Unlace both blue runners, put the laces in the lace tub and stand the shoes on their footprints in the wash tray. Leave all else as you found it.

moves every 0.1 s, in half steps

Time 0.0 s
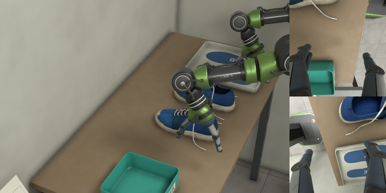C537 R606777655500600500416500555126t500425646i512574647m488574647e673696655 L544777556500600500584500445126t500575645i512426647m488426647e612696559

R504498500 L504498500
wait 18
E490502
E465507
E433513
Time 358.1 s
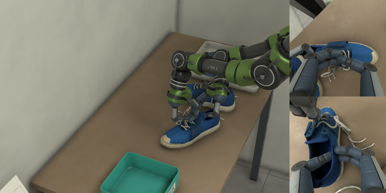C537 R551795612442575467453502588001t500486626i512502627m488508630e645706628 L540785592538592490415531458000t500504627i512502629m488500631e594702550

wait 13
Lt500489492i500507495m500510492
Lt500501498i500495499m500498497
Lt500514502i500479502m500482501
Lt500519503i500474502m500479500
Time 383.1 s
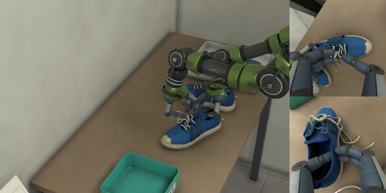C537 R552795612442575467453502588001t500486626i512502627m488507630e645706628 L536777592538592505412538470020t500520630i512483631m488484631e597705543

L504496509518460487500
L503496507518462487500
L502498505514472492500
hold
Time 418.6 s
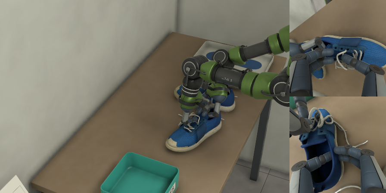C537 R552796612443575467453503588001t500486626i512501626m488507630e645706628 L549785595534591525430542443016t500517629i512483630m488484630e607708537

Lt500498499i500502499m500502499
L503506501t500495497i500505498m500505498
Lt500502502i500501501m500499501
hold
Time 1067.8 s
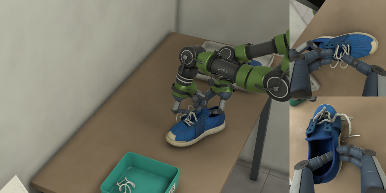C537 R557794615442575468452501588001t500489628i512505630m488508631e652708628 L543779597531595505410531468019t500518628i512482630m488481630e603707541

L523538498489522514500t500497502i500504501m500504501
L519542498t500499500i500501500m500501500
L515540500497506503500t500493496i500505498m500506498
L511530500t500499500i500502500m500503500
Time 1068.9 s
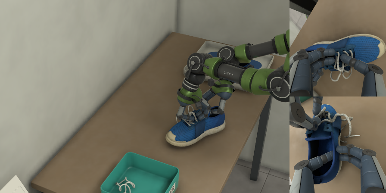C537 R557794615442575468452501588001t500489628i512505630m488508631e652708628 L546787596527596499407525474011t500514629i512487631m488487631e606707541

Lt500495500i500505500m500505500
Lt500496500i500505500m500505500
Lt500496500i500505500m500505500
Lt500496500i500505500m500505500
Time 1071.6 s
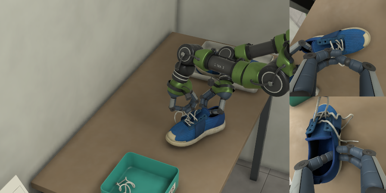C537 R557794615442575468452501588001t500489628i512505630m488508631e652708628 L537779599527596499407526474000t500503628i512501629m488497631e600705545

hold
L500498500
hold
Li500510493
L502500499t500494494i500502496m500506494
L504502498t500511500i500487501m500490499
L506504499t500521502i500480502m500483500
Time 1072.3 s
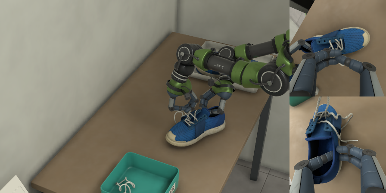C537 R557794615442575468452501588001t500489628i512505630m488508631e652708628 L537779599527596499407526474000t500504627i512498628m488496630e600705546

L511502500t500522503i500482502m500483500
L513488501t500517502i500483501m500483501
L512472503t500508500m500490500
L509464500503494497500t500503500i500494500
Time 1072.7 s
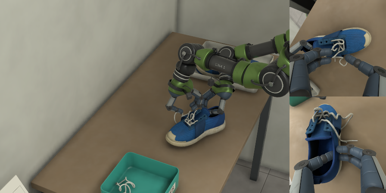C537 R557794615442575468452501588001t500489628i512505630m488508631e652708628 L538779599527596499407525474029t500525629i512479630m488478630e601706545

L504464500507488492500m500498500
L502478495512478488500
L502490490516472482500
L501502488518466481500
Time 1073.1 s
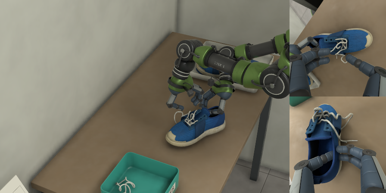C537 R557794615442575468452501588001t500489628i512505630m488508631e652708628 L539774599531595507411532467035t500527629i512475630m488475630e601706543

L502506486518466481500
L502506490513474485500
hold
Lt500499500
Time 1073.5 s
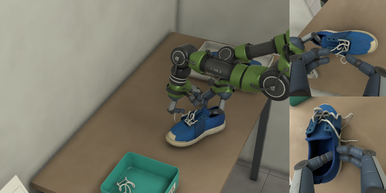C537 R557794615442575468452501588001t500489628i512505630m488508631e652708628 L539775597537591519420542457035t500527629i512475630m488475630e600706541

hold
hold
L505504496497486497500t500496500i500504500m500504500
L507508492493472494500t500488500i500512500m500512500
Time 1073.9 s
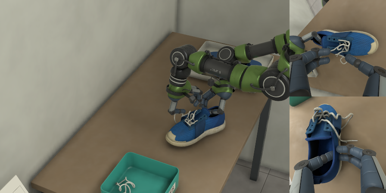C537 R557794615442575468452501588001t500489628i512505630m488508631e652708628 L539775597538590521423543453031t500524629i512477630m488476630e600706541

L510512489490460492500
L510512489489454490500t500496498i500503499m500503499
L512514488489454490500t500498500i500502500m500502500
L512514488487454491500t500496498i500503499m500503499
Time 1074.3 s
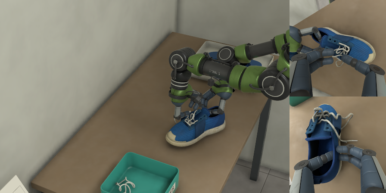C537 R557794615442575468452501588001t500489628i512505630m488508631e652708628 L541777596537589524437544436016t500517628i512484630m488483630e599706542

L511514486487454491500t500490495i500508497m500508497
L511512486486452489500t500499500i500501500m500501500
L509512487488452488500t500495498i500505498m500505498
L510512489488454488500t500504504i500498502m500499502
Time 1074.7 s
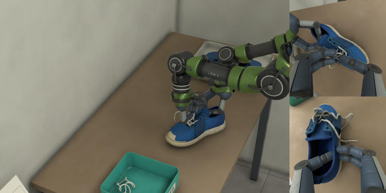C537 R557794615442575468452501588001t500489628i512505630m488508631e652708628 L542780593536589528462542418005t500511627i512489629m488489629e598705542

L512514488489454490500
L512514488489454490500m500498502
L513516490489456490500t500502501
L513518494490460492500
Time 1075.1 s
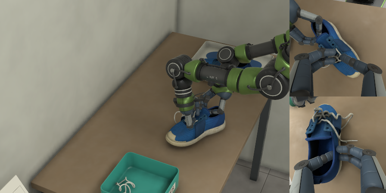C537 R557794615442575468452501588001t500489628i512505630m488508631e652708628 L544782592533589532486538408009t500514630i512487630m488487631e597705542

L513524501492472493500
L515528509494482496500
L515530513
L514528516
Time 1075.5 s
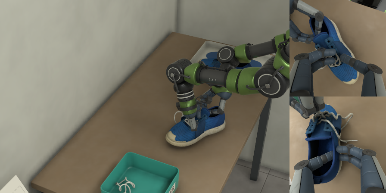C537 R557794615442575468452501588001t500489628i512505630m488508631e652708628 L546786593532589532496535406010t500514630i512487630m488487631e596705543

L510520513
hold
hold
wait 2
Lt500495500i500505500m500505500
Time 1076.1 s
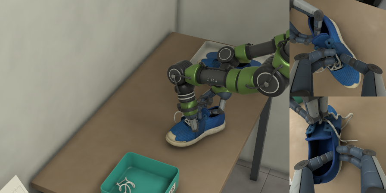C537 R557794615442575468452501588001t500489628i512505630m488508631e652708628 L547788594532589532497535406010t500514629i512487630m488487631e595704544

hold
Lt500495500i500505500m500505500
Lt500495500i500505500m500505500
Lt500501500i500505500m500505500
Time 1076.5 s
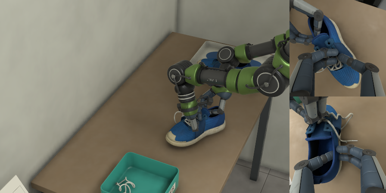C537 R557794615442575468452501588001t500489628i512505630m488508631e652708628 L547788594532589532497535406000t500509630i512493631m488493631e595704544

Li500505500m500505500
L501502502i500505500m500505500
Li500505500m500505500
L502502499t500495498i500502499m500502499
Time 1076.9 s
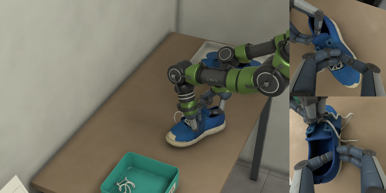C537 R557794615442575468452501588001t500489628i512505630m488508631e652708628 L547788594532589532496535406000t500511630i512499631m488497631e595704544

Lt500488493i500506496m500506496
Lt500482488i500509492m500511492
Lt500483487i500510492m500512492
Lt500486490i500509494m500511493
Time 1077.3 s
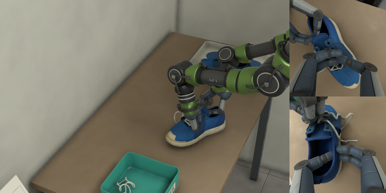C537 R557794615442575468452501588001t500489628i512505630m488508631e652708628 L547789594532589532496535406000t500504626i512501628m488498629e595704544

Lt500491494i500506496m500509495
Lt500492495i500506497m500508496
hold
Lt500491494m500509495
L500498500i500507496
Lt500490494
Lt500490493
Li500508495m500510494
Lt500489492
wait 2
L502498499
L502496499
L500494500
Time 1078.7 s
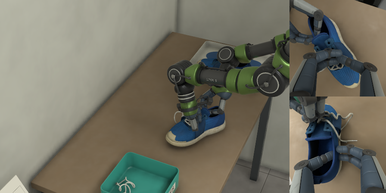C537 R557794615442575468452501588001t500489628i512505630m488508631e652708628 L547788594532589532496535406000t500504627i512501628m488498630e595704544

L500492500
L498492501
L497490499
L497488499
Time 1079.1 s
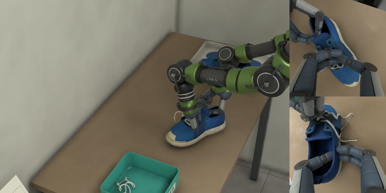C537 R557794615442575468452501588001t500489628i512505630m488508631e652708628 L546787594532589532496535406000t500504627i512501628m488498630e595704544

L496486500
L496482500
L492480501
L490476502
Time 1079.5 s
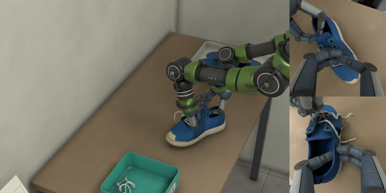C537 R557794615442575468452501588001t500489628i512505630m488508631e652708628 L546785594532589532496535406000t500504627i512501628m488498630e595704544

L488472503
L491474504
L493482503
hold
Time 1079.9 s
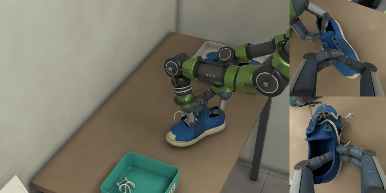C537 R557794615442575468452501588001t500489628i512505630m488508631e652708628 L544781595532589532497535406000t500505627i512501628m488498630e595704544

hold
hold
hold
hold
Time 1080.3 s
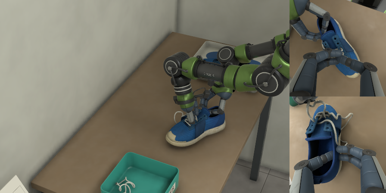C537 R557794615442575468452501588001t500489628i512505630m488508631e652708628 L543780595532589532497535406000t500504627i512501628m488498630e594704544

hold
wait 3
L497494503500504500500
L492488506500508500500
L483482512499514498500
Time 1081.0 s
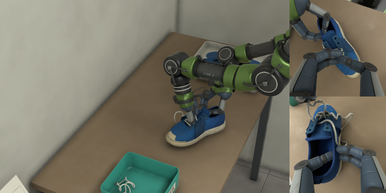C537 R557794615442575468452501588001t500489628i512505630m488508631e652708628 L543780595532589531495535406000t500504627i512501628m488498630e594704545

L478478514499520498500
L473474519499524498500
L473472519499526498500
L471470519500526500500
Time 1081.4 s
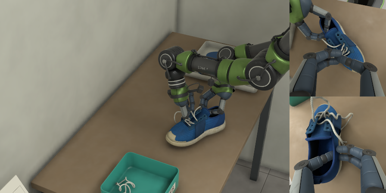C537 R557794615442575468452501588001t500489628i512505630m488508631e652708628 L540777597536589528486535407000t500504627i512501628m488498630e589701549

L473472519500524500500
L482480513500518500500
hold
hold
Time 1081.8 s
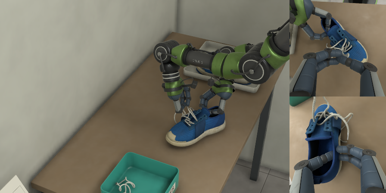C537 R557794615442575468452501588001t500489628i512505630m488508631e652708628 L536773600540589523474535410000t500504627i512501628m488498630e585698552

hold
hold
hold
hold
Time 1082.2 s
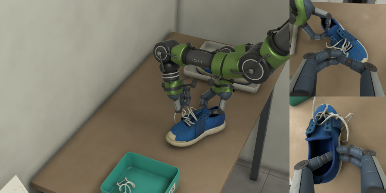C537 R557794615442575468452501588001t500489628i512505630m488508631e652708628 L536773600540589523474535410000t500504627i512501628m488498630e585698552

hold
hold
hold
hold
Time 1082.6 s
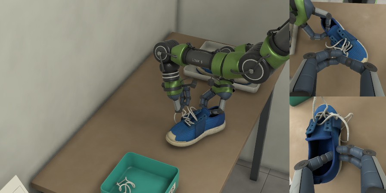C537 R557794615442575468452501588001t500489628i512505630m488508631e652708628 L536773600540589523474535410000t500504627i512501628m488498630e585698552

hold
hold
hold
hold
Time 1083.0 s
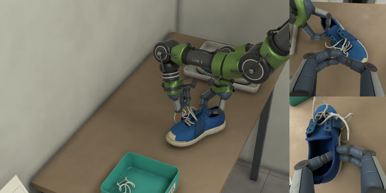C537 R557794615442575468452501588001t500489628i512505630m488508631e652708628 L536773600540589523474535410000t500505627i512501628m488498630e585698552

hold
L502500499t500490493i500507496
Lt500498497i500499499m500501497
L504502500t500512501i500489501m500489500
L505502502t500516502i500476502m500483500
L504490505t500517503i500479502m500476502
L499474507500502500500t500515502i500483501
